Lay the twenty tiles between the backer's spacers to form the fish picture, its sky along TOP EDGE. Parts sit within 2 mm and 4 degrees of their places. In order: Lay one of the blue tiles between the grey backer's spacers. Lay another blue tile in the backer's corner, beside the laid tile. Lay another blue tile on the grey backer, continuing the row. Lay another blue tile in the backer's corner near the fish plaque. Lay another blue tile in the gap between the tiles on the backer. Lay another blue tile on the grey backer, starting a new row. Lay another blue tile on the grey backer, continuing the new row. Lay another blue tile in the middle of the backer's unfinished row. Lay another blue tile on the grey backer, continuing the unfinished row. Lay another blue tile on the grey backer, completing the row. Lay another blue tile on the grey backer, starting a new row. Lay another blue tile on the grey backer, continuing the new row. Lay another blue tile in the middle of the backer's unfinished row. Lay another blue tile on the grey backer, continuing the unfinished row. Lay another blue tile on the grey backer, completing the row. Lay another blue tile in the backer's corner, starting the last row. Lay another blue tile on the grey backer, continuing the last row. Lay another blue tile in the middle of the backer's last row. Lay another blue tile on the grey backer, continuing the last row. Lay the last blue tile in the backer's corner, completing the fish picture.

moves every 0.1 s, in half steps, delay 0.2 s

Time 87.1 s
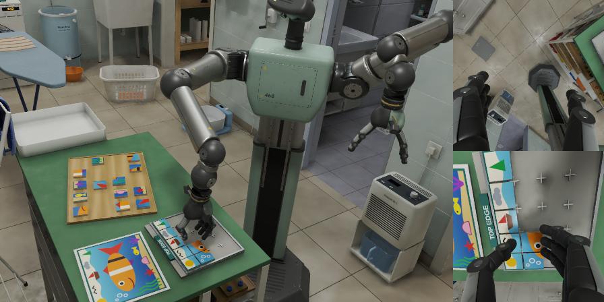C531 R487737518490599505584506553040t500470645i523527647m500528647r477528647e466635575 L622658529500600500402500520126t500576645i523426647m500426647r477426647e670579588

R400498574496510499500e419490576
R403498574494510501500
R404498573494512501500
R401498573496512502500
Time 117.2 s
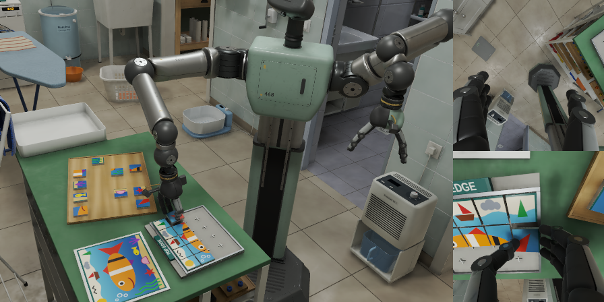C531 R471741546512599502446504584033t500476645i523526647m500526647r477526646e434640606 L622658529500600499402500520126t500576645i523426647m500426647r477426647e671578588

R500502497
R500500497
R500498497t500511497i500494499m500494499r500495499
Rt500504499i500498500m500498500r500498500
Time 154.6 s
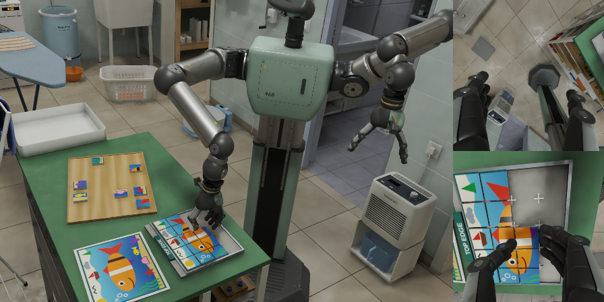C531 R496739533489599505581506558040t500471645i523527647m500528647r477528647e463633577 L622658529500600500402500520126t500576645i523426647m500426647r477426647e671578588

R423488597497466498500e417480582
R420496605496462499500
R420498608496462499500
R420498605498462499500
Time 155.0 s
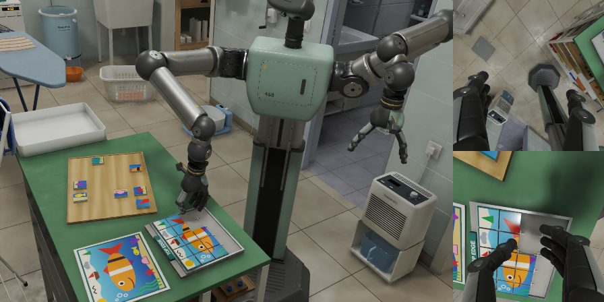C531 R482735550489599500566507575040t500471645i523527647m500528647r477528647e446628592 L622658529500600500402500520126t500576645i523426647m500426647r477426647e671579588

R418498606498462499500
R420498605498462499500
R422498602498464499500
R426498600498464496500
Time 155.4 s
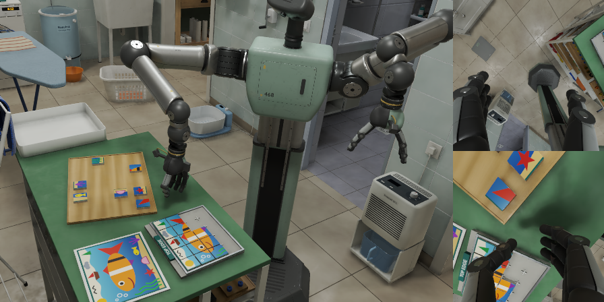C531 R464735573491599495542509590040t500471645i523527647m500528647r477528647e428629621 L622658529500600500402500520126t500576645i523426647m500426647r477426647e670579588

R431500596498464496500
R434502593498466499500e518570660
R430502595498466499500e535546651
R423506600500464497500e545512638
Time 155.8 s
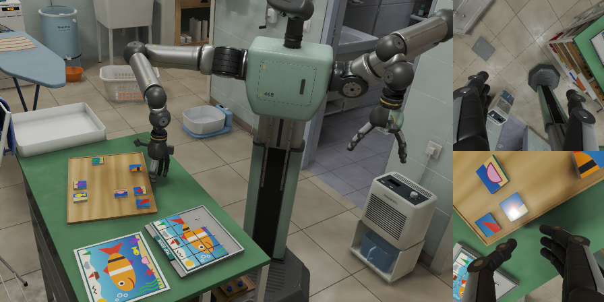C531 R448735594496599491516510598040t500471645i523527647m500528647r477528647e422643660 L621658530500600500402500520126t500576645i523426647m500426647r477426647e670579588

R422512602500462497500e547482617
R428518594498464499500e543474589
R443518575498472499500
R460516552498480499500
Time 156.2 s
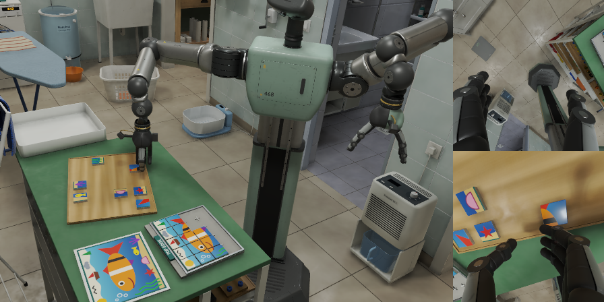C531 R431738615501599489490511599040t500471645i523527647m500528647r477528647e432647691 L621658530500600500402500520126t500576645i523426647m500426647r477426647e670579587

R476512532500488500500
R489508517500494500500
R498504509500496500500
hold
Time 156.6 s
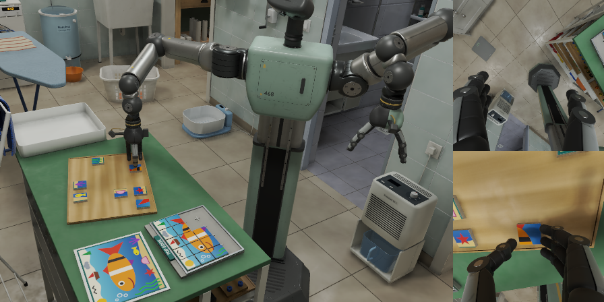C531 R422741625503599488477512597040t500471645i523527647m500528647r477528647e437645700 L621658529500600500402500520126t500576645i523426647m500426647r477426647e670578587

hold
hold
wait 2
R504498501
hold
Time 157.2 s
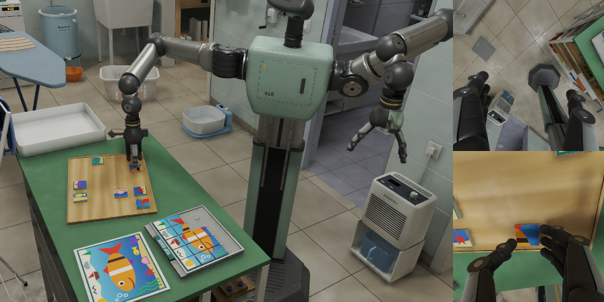C531 R422742626503599489476512596040t500471645i523527647m500528647r477528647e438645701 L621658529500600499402500520126t500576645i523426647m500426647r477426647e670578587

R503498500
hold
hold
R502510504500500503500
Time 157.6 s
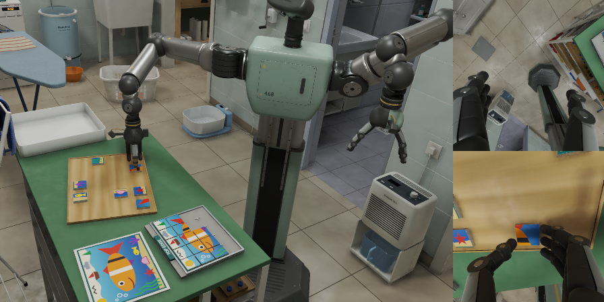C531 R423742626503599489476512596040t500471645i523527647m500528647r477528647e438645701 L621658529500600499402500520126t500576645i523426647m500426647r477426647e670578587

R501522506
R501522506
R500518503
R502512501
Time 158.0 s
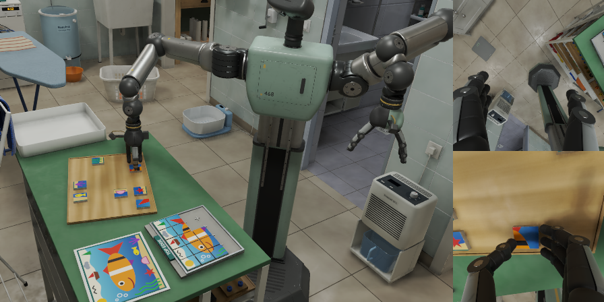C531 R422745626502599489476511596040t500471645i523527647m500528647r477528647e437645700 L621658529500600500402500520126t500576645i523426647m500426647r477426647e670578587

R503504500t500502500i500498500m500497500r500498500e500508500
R503504502t500505500i500494500m500494500r500495500
Rt500505500r500495500
Rt500505500i500494500m500494500r500495500
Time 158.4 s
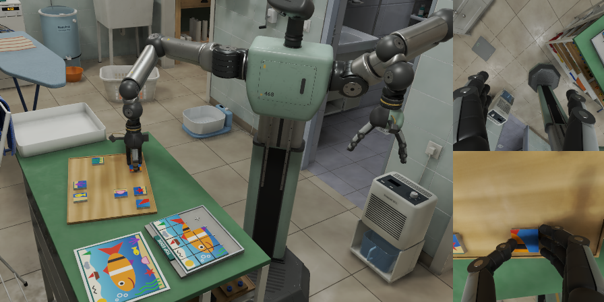C531 R422747626502599489476512596038t500472645i523526647m500527647r477527647e437645700 L622658530500600500402500520126t500576645i523426647m500426647r477426647e670579587

R502504501500500500500t500506500i500500499m500499500r500500499
Rm500500499
Rt500506499
Rt500506499i500499500
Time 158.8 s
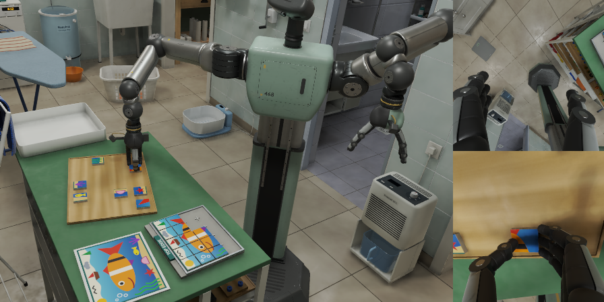C531 R422747626502599488476512596034t500473645i523524647m500524647r477524647e437646700 L622658530500600499402500520126t500576645i523426647m500426647r477426647e670579587

R502504504t500506500i500499500r500500501
Ri500499500m500499500
Rt500506500
Rt500503499r500499500
Rt500507498i500496499m500496499r500496499
Rt500512496i500493498m500493498r500493498
Rt500515495i500492498m500492498r500492498
hold
Rt500515495
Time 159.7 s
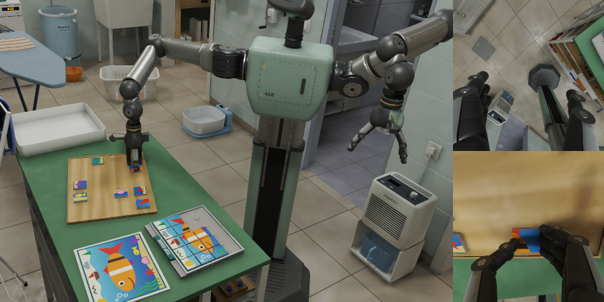C531 R422747626502599488476512596033t500475646i523526647m500526647r477526647e437646700 L622658529500600500402500520126t500576645i523426647m500426647r477426647e670579587

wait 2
R501490506
R503476502
R514460488502506501500
R526452472502514501500
R543458450500522503500e475486461
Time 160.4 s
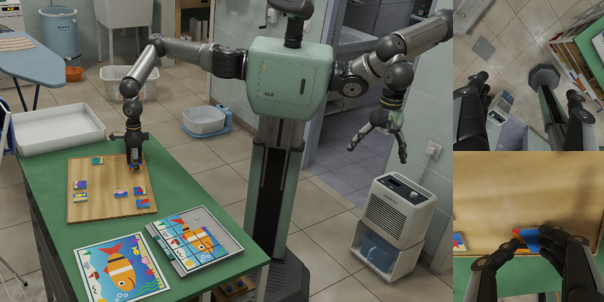C531 R422746626502599488476512596033t500476645i523526647m500526647r477526647e438645701 L621658529500600500402500520126t500576645i523426647m500426647r477426647e670579587

R558472431502528504500
R571486418502534504500
R575494412503538502500
R575498412502538501500
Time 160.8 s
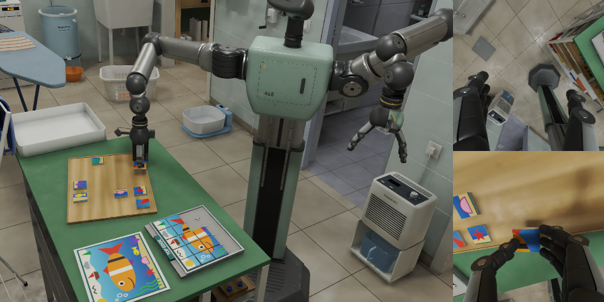C531 R429737618499599489488511599033t500476645i523526647m500526647r477526647e433643693 L621658530500600499402500520126t500576645i523426647m500426647r477426647e670578587

R575498412500538503500
R575498412502540504500
R575498412503540502500e492496330
R578498408503540502500e508488329
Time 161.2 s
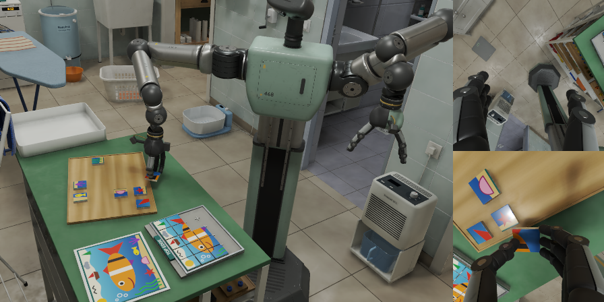C531 R447736596494599492519509598033t500476645i523526647m500526647r477526647e423643665 L621658529500600500402500520126t500576645i523426647m500426647r477426647e670578587

R578498408502540501500e528472332 Le495500496
R578498411502540501500e545458340
R574496410503540502500e561454348
R575502412504538501500e574468360
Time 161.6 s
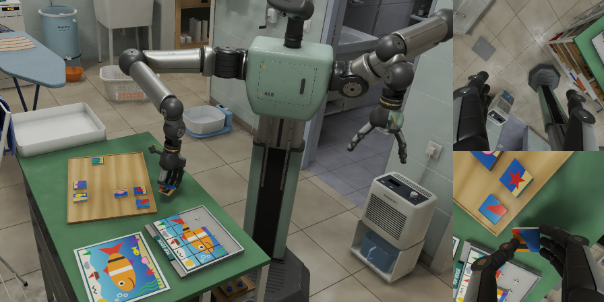C531 R464737576491600497547507588033t500476645i523526647m500526647r477526647e425640629 L621658529500600500402500520126t500576645i523426647m500426647r477426647e670578587

R574504413503538500500
R568506418502536501500
R561512431502530501500e572494416
R545512448500522500500e559492439
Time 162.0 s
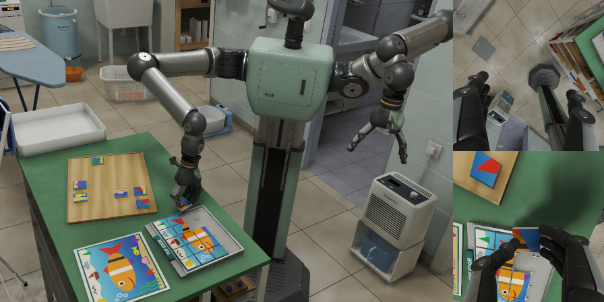C531 R480737556490599502570506571033t500476645i523526647m500526647r477526647e439634599 L622658529500600499402500520126t500576645i523426647m500426647r477426647e670579588

R531506463500516500500e538500464
R516504482501510498500e523506480
R508500493498504499500
R501500498
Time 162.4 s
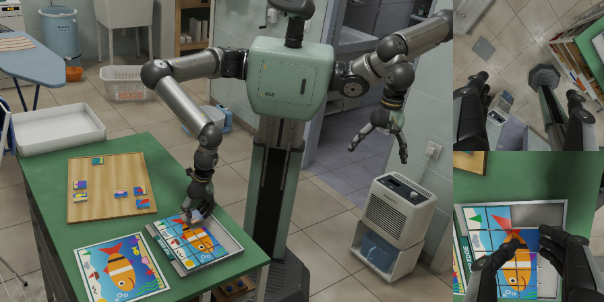C531 R490740544490599506582505557033t500476645i523526647m500526647r477526647e452633585 L622659529500600500402500520126t500576645i523426647m500426647r477426647e671579588

hold
R499498502500500500500
hold
hold
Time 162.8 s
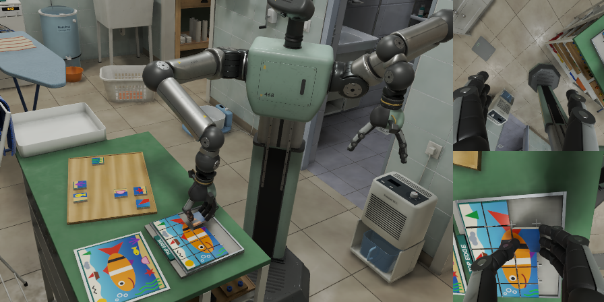C531 R491740542490599506583505555033t500476645i523526647m500526647r477526647e453634584 L622658529500600499402500520126t500576645i523426647m500426647r477426647e670579588

hold
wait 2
R499500504
R498500503
R498498503
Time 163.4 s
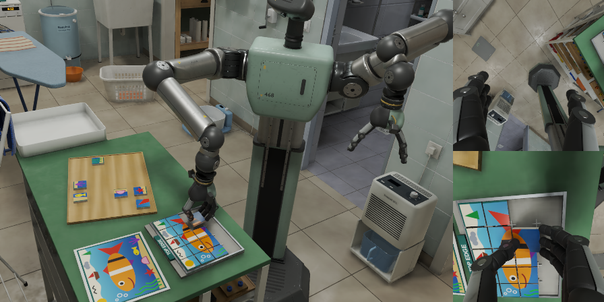C531 R491740542490599506583505555033t500476645i523526647m500526647r477526647e453634584 L622658529500600500402500520126t500576645i523426647m500426647r477426647e670579588

hold
hold
hold
R499508502499500502500
R497518500496500502500
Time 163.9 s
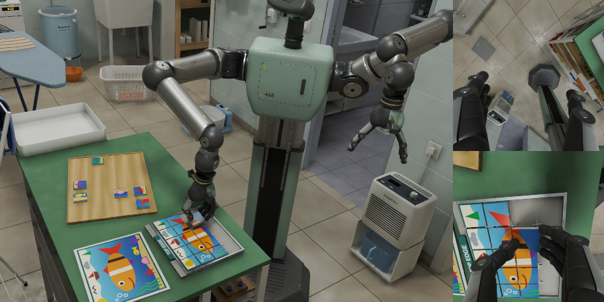C531 R491740543490599506583505555033t500476645i523526647m500526647r477526647e453634585 L622658529500600500402500520126t500576645i523426647m500426647r477426647e670579588

R497518500
R497510500
R498506499
R498502499
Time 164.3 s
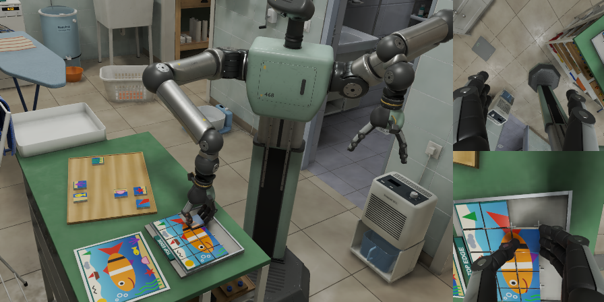C531 R490743542490599504583506555033t500476645i523526647m500526647r477526647e453635584 L622658529500600500402500520126t500576645i523426647m500426647r477426647e670579588

R500500497
Rt500511497i500495499m500494499r500495499
Rt500504499i500498500m500498500r500498500
Rt500499500i500501500m500501500r500501500
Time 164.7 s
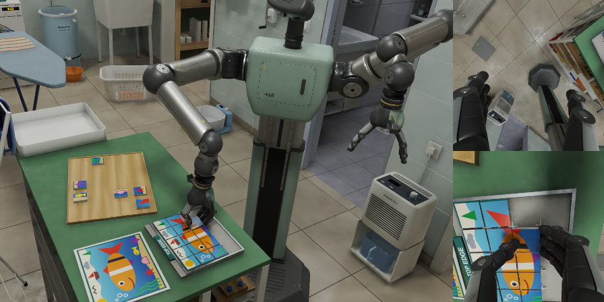C531 R490744541490599504583506555033t500476645i523526647m500526647r477526647e453636584 L622658529500600500402500520126t500576645i523426647m500426647r477426647e670579588

hold
Rt500499500i500501500m500501500r500501500
Rt500498500i500502500m500502500r500501500
Rt500495500i500503500r500502500
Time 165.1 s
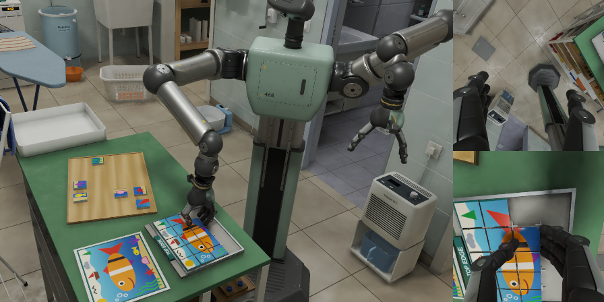C531 R490744541490599504583506555034t500475645i523527647m500527647r477527647e453636584 L622658529500600500402500520126t500576645i523426647m500426647r477426647e670579588

Ri500501500r500501500
Rm500499500
Ri500499500m500499500
Rt500500499
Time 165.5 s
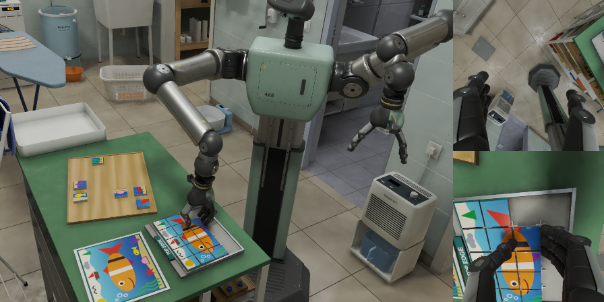C531 R490744541490599504583506555040t500471646i523529647m500528647r477528647e453636584 L622658529500600500402500520126t500576645i523426647m500426647r477426647e670579588

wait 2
R499488502
R498476503500502500500
R488468509499514502500
R473468515499530502500
R452472523497550500500e468486531
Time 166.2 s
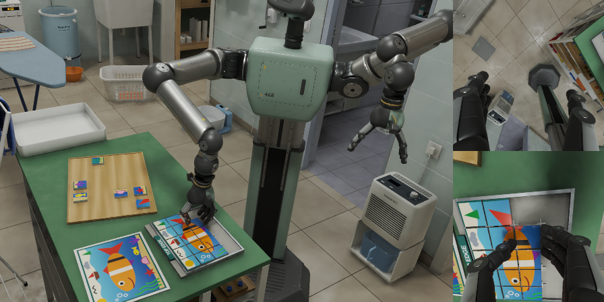C531 R490742541490599504583506555039t500471645i523528647m500528647r477528647e453635585 L622658529500600500402500520126t500576645i523426647m500426647r477426647e670579588

R436482534497568500500e460478542
R424490540494582501500e454488553
R417496542495590504500
R416498544496592505500
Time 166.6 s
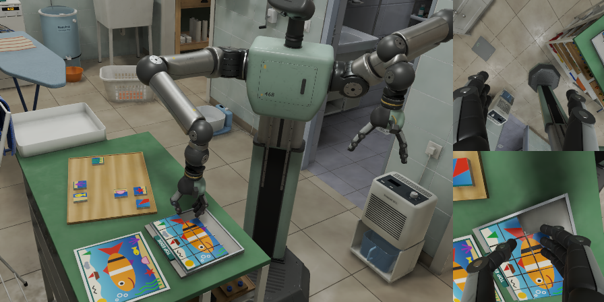C531 R480736546491599506597508522039t500471645i523528647m500528647r477528647e446631592 L622658529500600500402500520126t500576645i523426647m500426647r477426647e671578588

R417498542496590505500
R416504541496592505500
R418508541498590506500e469514554
R425516538500584507500e476510545
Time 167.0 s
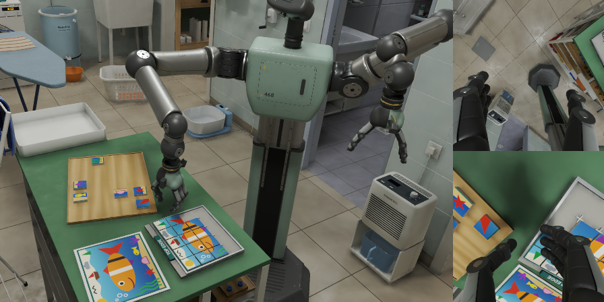C531 R462736555493599508589509455039t500471645i523528647m500528647r477528647e435633607 L622658529500600500402500520126t500576645i523426647m500426647r477426647e670579588

R433522534499574504500e482514539
R451520528500556503500e488516526
R467512517500538503500 Le496498495
R483510509500520503500e499502502
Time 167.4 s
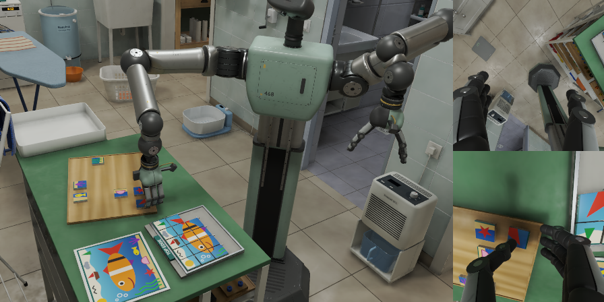C531 R447739562496599510550511414039t500471645i523528647m500528647r477528647e428636618 L621658529500600499402500520126t500576645i523426647m500426647r477426647e670579588

R494508508500510503500e501504498
R500498500e501498496
hold
hold
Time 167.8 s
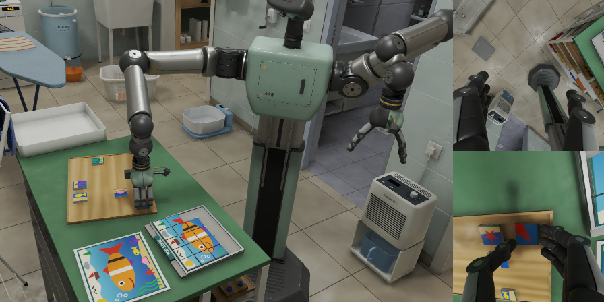C531 R440742565497599511526512404039t500471645i523528647m500528647r477528647e427638621 L621658529500600499402500520126t500576645i523426647m500426647r477426647e670579588

R500500503
hold
hold
hold
hold
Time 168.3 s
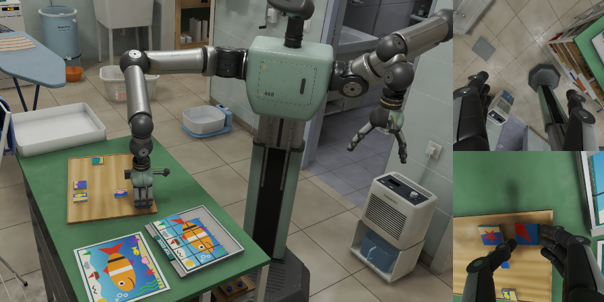C531 R440742565497599511526512404039t500471645i523528647m500528647r477528647e427638621 L621658529500600500402500520126t500576645i523426647m500426647r477426647e671578587

R504496501
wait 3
R503508502500502500500
R504516501500504500500
R504518501500504500500
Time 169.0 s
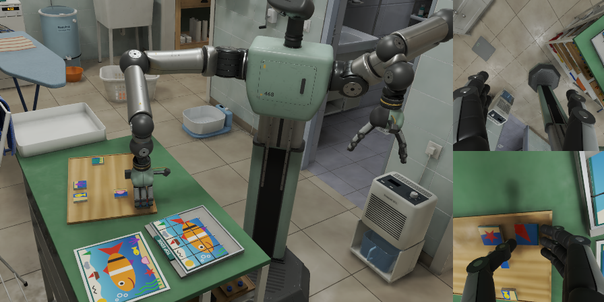C531 R440742565497599511526512404039t500471645i523528647m500528647r477528647e427638620 L621658529500600500402500520126t500576645i523426647m500426647r477426647e671578587

R502516501
R500512503
R502506501t500501500i500498500m500498500r500498500
Rt500505500i500495500m500494500r500494500
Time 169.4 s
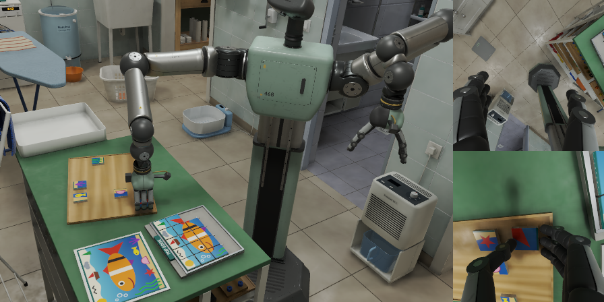C531 R441746565497599512523512404039t500471645i523528647m500528647r477528647e428640619 L621658529500600500402500520126t500576645i523426647m500426647r477426647e671578587

R503502502i500495500
Ri500495500m500495500r500495500
Rt500499500i500495500m500499500r500499500
Rt500503499i500499499m500498499r500498499
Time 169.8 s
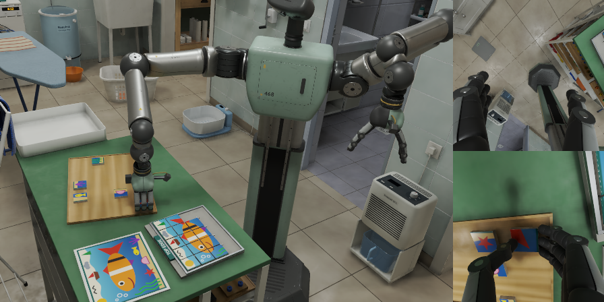C531 R441747565497599511523512404034t500473645i523524647m500524647r477524647e428640619 L622658529500600499402500520126t500576645i523426647m500426647r477426647e671578587

Rt500509498i500497499m500496499r500496499
Rt500514496i500495498m500494498r500494498
Rt500515496m500493498r500493498
Ri500494498
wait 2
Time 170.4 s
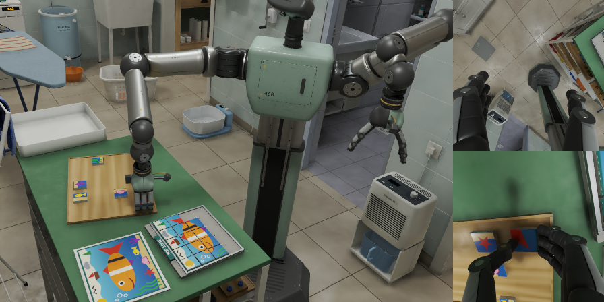C531 R441747565497599512524512404033t500473645i523523646m500523646r477523646e428640619 L622658529500600500402500520126t500576645i523426647m500426647r477426647e671578587

R500486503t500514496
R502472501500498500500
R507460500497486500500
R516456499497470500500
R525462497499446502500
